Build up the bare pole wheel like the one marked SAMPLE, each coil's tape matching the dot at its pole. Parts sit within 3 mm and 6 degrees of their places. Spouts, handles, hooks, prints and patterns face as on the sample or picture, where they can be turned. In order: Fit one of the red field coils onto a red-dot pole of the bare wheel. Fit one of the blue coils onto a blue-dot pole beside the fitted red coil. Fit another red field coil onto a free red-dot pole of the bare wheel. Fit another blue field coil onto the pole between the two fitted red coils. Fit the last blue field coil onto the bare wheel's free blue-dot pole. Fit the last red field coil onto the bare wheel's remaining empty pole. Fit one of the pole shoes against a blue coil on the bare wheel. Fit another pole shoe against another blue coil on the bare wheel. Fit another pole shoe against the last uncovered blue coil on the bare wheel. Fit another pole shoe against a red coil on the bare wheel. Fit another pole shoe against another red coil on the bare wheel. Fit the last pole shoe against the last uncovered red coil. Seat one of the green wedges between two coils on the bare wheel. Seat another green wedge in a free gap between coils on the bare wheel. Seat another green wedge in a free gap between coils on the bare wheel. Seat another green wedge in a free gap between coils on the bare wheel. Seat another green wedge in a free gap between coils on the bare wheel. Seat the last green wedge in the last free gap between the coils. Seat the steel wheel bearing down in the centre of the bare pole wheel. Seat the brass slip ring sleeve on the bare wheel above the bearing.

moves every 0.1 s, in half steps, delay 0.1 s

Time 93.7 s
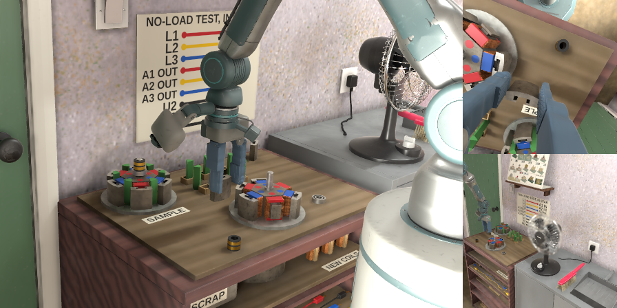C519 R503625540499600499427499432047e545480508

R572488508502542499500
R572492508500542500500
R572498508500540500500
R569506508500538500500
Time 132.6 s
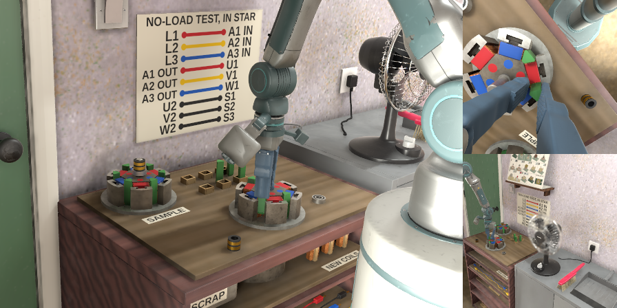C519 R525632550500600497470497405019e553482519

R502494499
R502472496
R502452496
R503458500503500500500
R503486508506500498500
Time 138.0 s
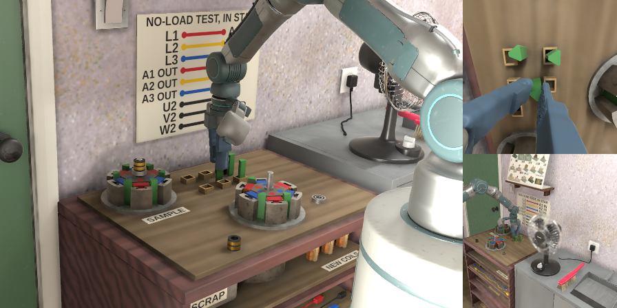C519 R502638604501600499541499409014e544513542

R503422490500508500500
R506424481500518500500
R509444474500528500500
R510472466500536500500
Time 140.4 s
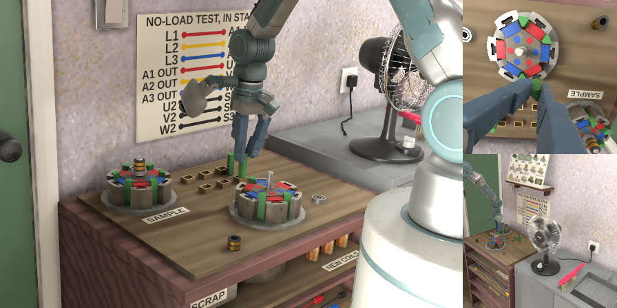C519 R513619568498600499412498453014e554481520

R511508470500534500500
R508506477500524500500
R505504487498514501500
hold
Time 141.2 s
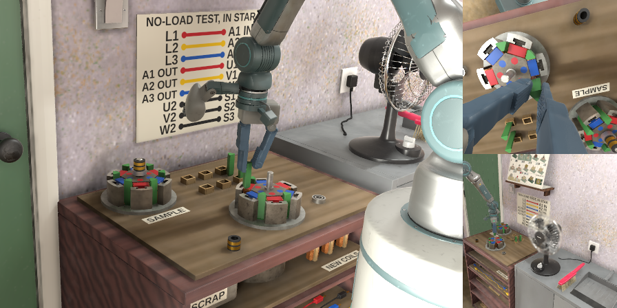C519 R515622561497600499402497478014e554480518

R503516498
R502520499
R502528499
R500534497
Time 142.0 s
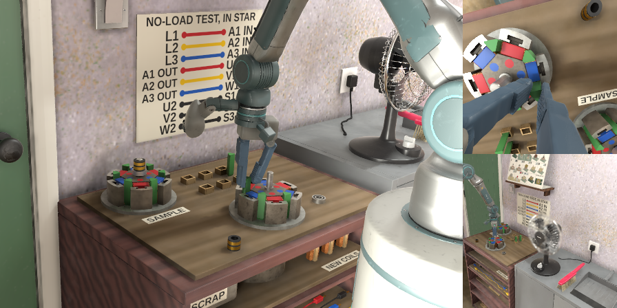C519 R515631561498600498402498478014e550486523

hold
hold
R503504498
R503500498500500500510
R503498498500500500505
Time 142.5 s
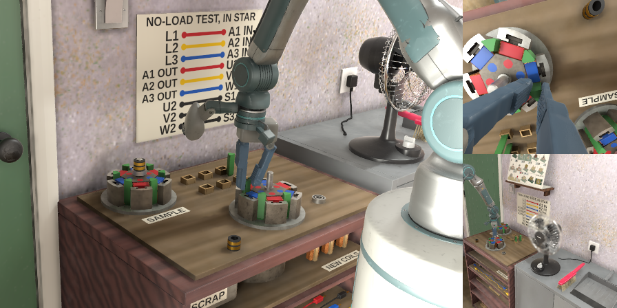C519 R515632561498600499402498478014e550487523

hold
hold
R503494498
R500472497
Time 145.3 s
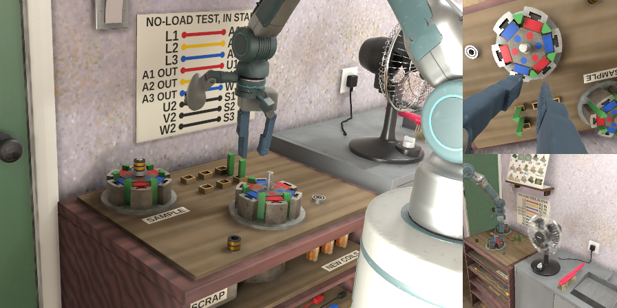C519 R516619576500600499402500478029e555484524

R491536613503500500500
R491536609
R491530589
R494522565
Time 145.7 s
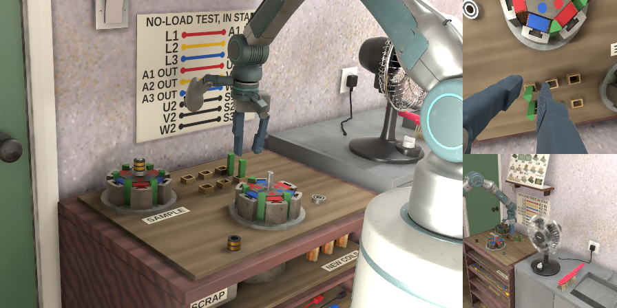C519 R514627601500600499402500478029e553499538

R497508534
hold
hold
hold
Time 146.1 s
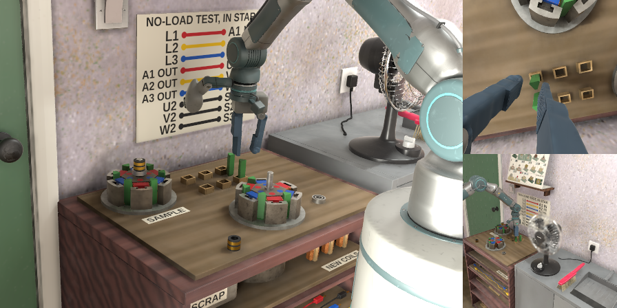C519 R513629608500600500402500478029e552506543

hold
hold
R500508497
R500520497
R500534497499498498500
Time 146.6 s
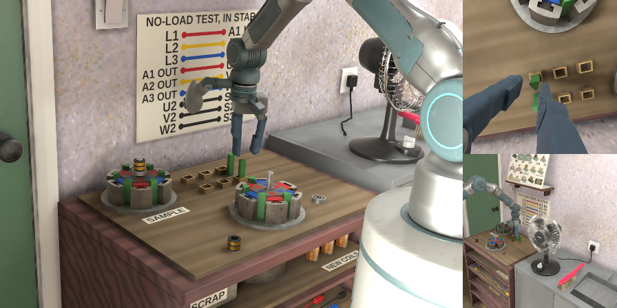C519 R513630608500600500402500478029e552506543

R502538499
R503532498
R503516498500500500471
R503504498
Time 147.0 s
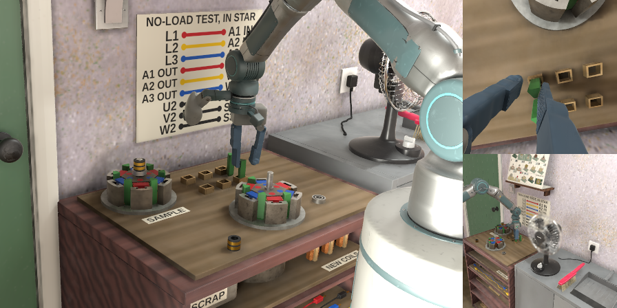C519 R513638608501600499403500477029e551511545

hold
hold
R502498496
hold
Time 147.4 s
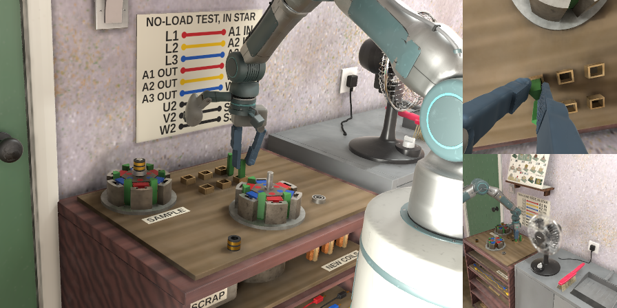C519 R513638608501600499403500477016e551512546

hold
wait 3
R500480497
R500458497
R501428494501498502500
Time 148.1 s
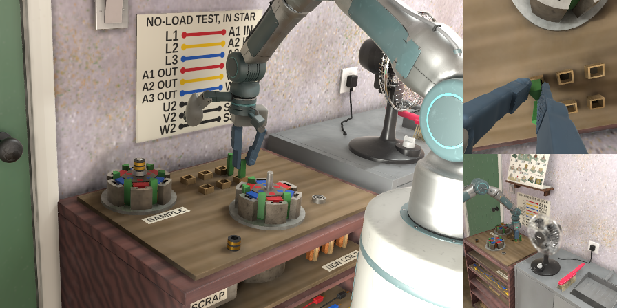C519 R514637608501600499403500477016e551511545

R504414492500494500500
R506420488500484500500
R510446483499472498500
R514474478500464500500
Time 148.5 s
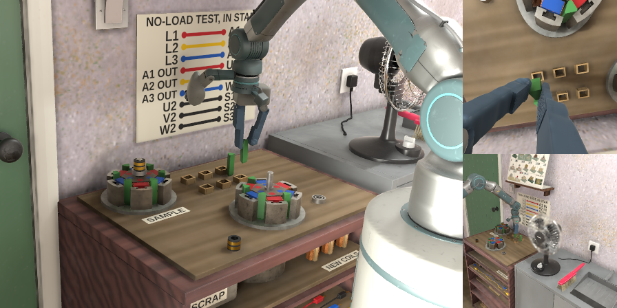C519 R514623607500600500404500472016e554502541

R514488475500460500500
R516498474500460500500
R514498475500460500500
R516498474500460500500
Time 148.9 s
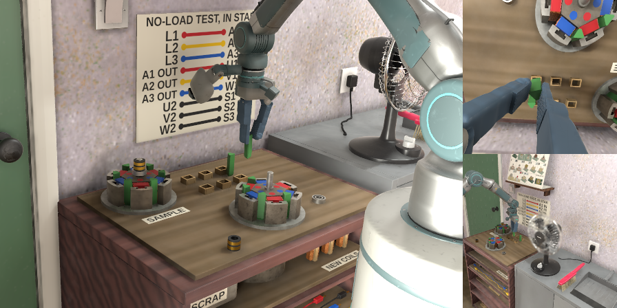C519 R517620603500600500415500448016e556496538

R516496474500458500500
R516496474500458500500
R516498474499458498500
R514498475499460498500
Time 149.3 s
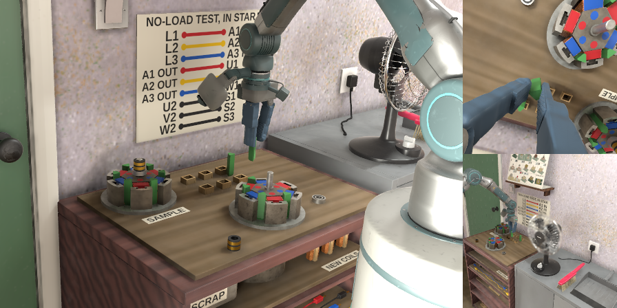C519 R520620599500600499433500425016e557493535

R514498475500460500500
R516498474500460500500
R516498474500458500500
R514498475500458500500
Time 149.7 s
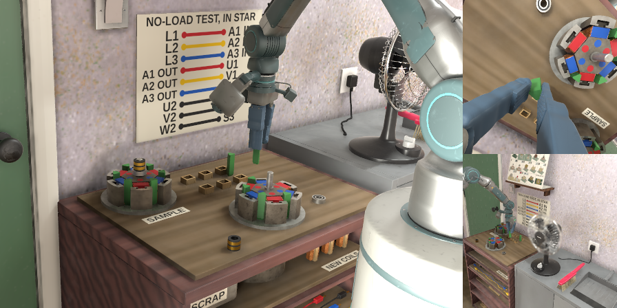C519 R523620594500600499457499410016e559490533

R516498474499458498500
R514498475499460498500
R514496475500460500500
R516498474498460501500
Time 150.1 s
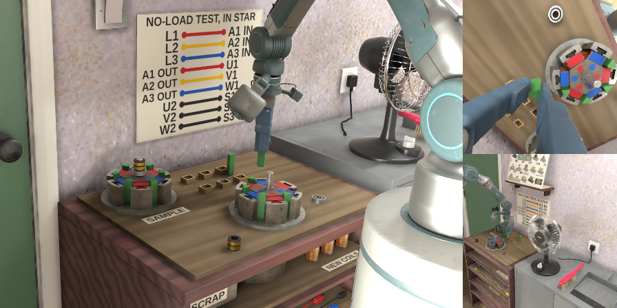C519 R526620590501600499486499401016e560488531

R516498474500458500500
R516498474499458498500
R514496475499458498500
R516498474499460498500
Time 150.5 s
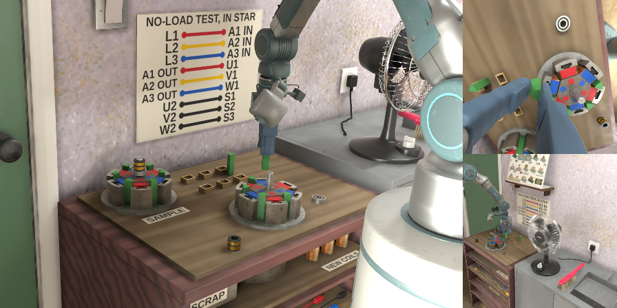C519 R529620585500600499515499401016e561485529

R516498474500460500500
R516498474500458500500
R514498475500458500500
R516502477499460498500
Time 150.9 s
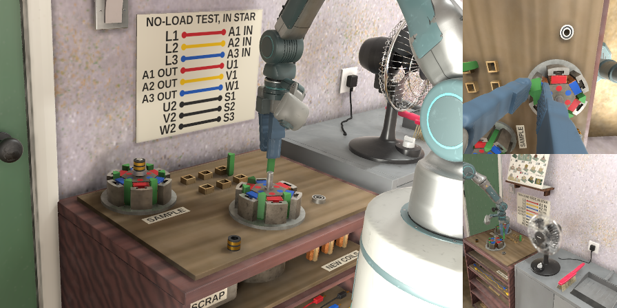C519 R532620580501600498543498410016e563483527

R514504478499464498500
R512504482499472498500
R507504485500480500500
R504502492
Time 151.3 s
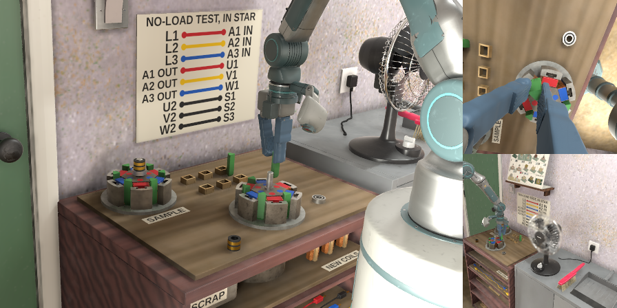C519 R535621576502600498564497423016e563481526

R501500494500496500500
hold
hold
hold
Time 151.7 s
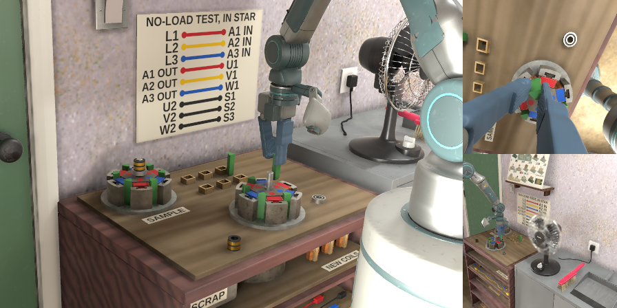C519 R535622576502600498568497427016e563481526

R500502497
R499508498
R499514498500500497500
R500520497
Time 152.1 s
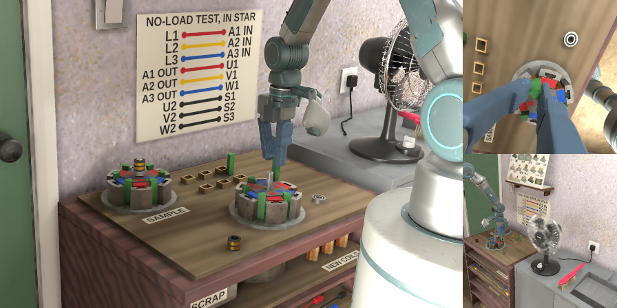C519 R535623576502600498568497427016e563482527

R500528497
R500534497
R500542497
R500548497
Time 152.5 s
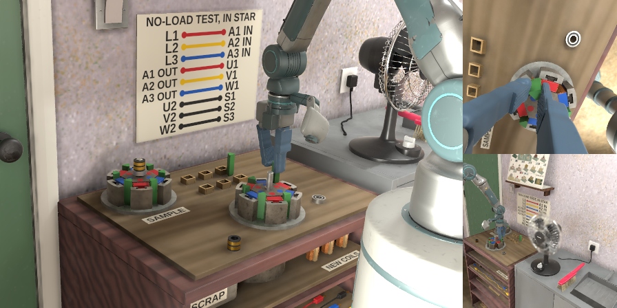C519 R535628576503600498568497427016e561485529

R500536497
hold
hold
hold
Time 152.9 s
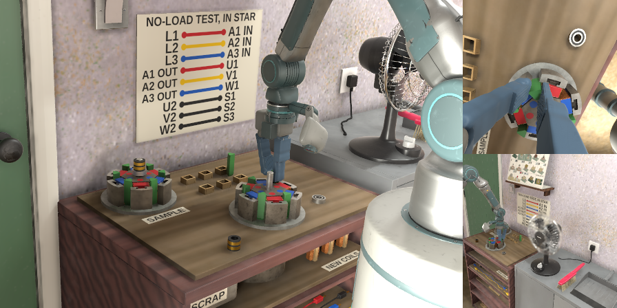C519 R535632576503600498568496427016e559488531

R500504497
R500500497498498501510
R500500497498498501505
hold
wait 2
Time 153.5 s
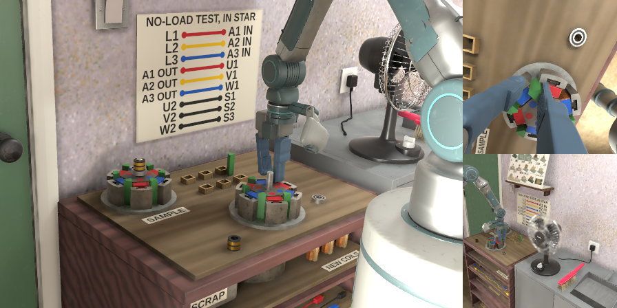C519 R535633576503600497568496427022e560488532

R500496497
R500492497
R502470496
R502450496
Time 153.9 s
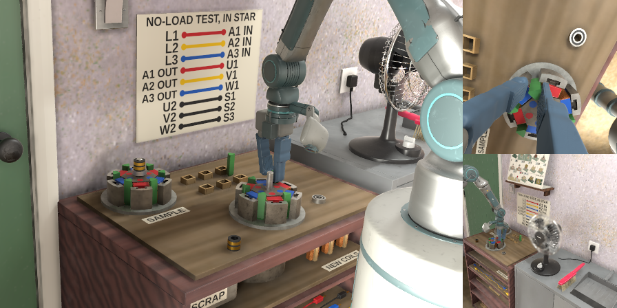C519 R535632576503600497568496427021e560488532

R498458501504502502500
R495484506505502504500
R495508506
R500514503
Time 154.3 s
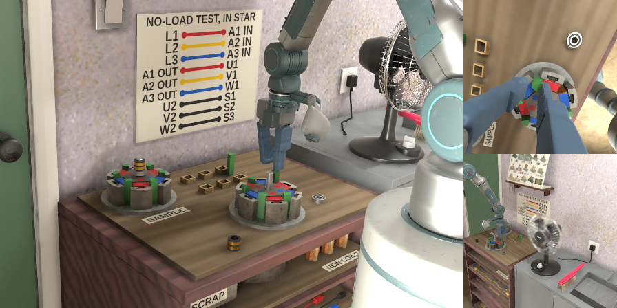C519 R534626577501600500568499427021e562484528

R500516497
R500516497
R500524497
R500528497
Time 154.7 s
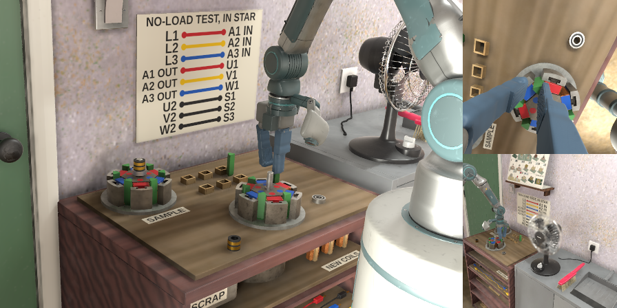C519 R534628577501600500568499427021e561485529

R500530497
R500528497
R502522499
hold
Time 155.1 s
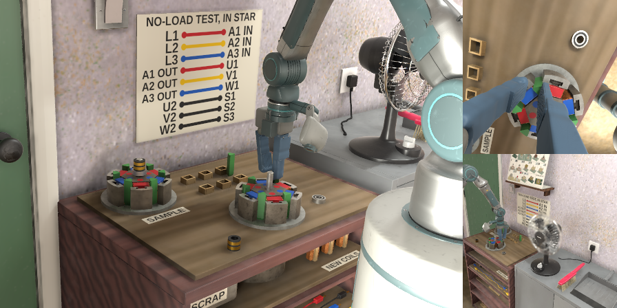C519 R534631577501600500568499427021e560487531

hold
R500506497
R500496500
R492486513501498502500
R482478530501498502507
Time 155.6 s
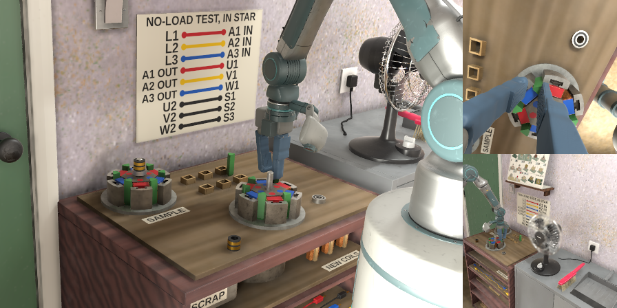C519 R534631577501600499568499427021e560487531

R464480560501496502500
R448488583
R438496600500496500500
R436500601502494499500
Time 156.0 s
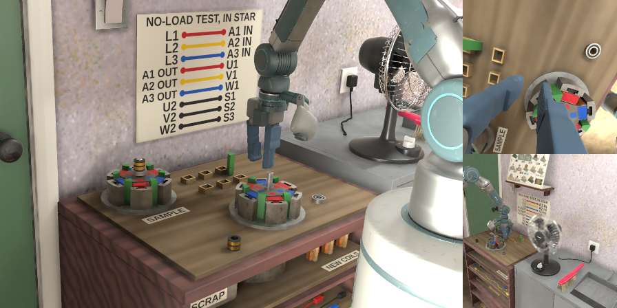C519 R527628589500600500569500428028e559491534

R436500601503494500500
R440500596504496502500
R450500579502496503500
R466500556
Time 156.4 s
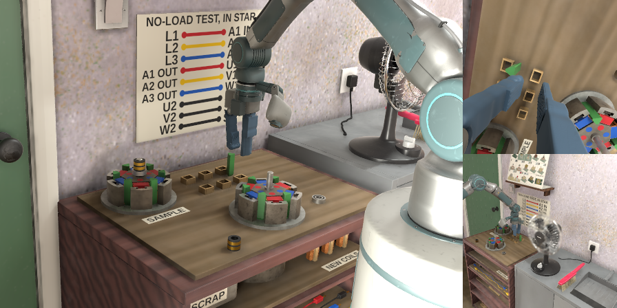C519 R515629609501600499572499431028e553506543

R481498528
hold
R500498497
hold
